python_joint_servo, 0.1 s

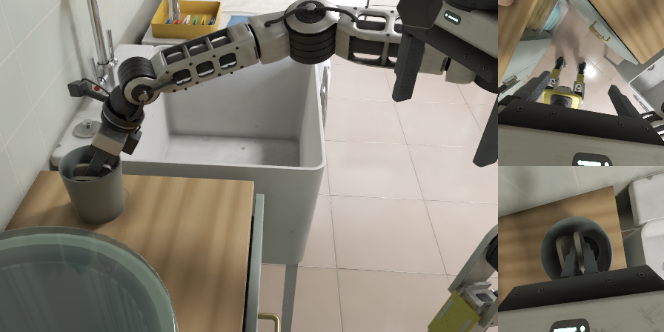R joints 91 46 -113 40 -80 47 -158, 646 -516 89, 47 -17 -86, -43 -90 -6, 11. L joints 138 1 -95 76 137 -98 76, 335 -64 398, 0 0 -100, 0 -100 0, 110. Torso joints 440. Camera 680 230 668, -33 -70 -63, -91 41 1
right.servo_j([1.592, 0.798, -1.976, 0.698, -1.397, 0.822, -2.751])
right.gripper.move(0.011)
left.servo_j([2.405, 0.018, -1.666, 1.319, 2.399, -1.706, 1.319])
left.gripper.move(0.110)
torso.move(0.440)

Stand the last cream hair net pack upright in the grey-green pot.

right.servo_j([1.592, 0.799, -1.976, 0.699, -1.397, 0.822, -2.750])
right.gripper.move(0.018)
